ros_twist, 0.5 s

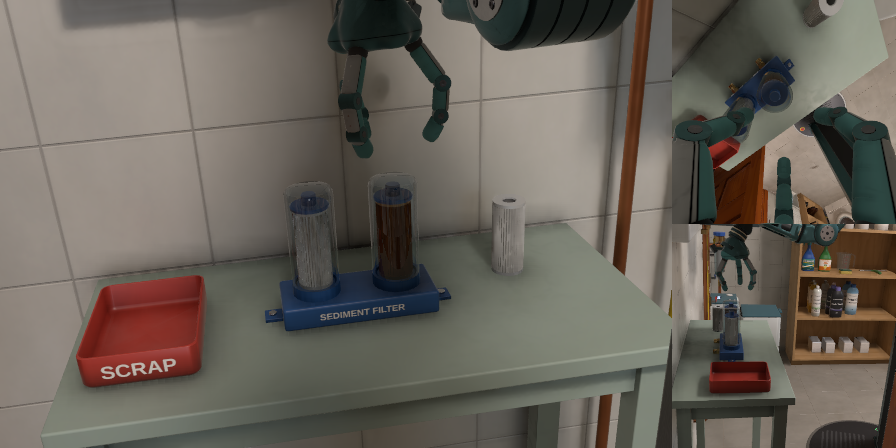R 544 226 228, -9 -7 -99, -78 -61 12, 80, tips 0 -49 152, 42 24 152, -42 24 152. Camera -214 147 454, 90 17 -40, 15 -99 -7

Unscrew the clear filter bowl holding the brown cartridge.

twist: {linear: {x: 0.000, y: 0.000, z: -0.073}, angular: {x: 0.00, y: 0.00, z: 0.00}}
gripper: {position: 0.081}
thumb: {thumb_x: 0.000, thumb_y: 0.000, thumb_z: 0.000}
index: {index_x: 0.000, index_y: 0.000, index_z: 0.000}
middle: {middle_x: 0.000, middle_y: 0.000, middle_z: 0.000}
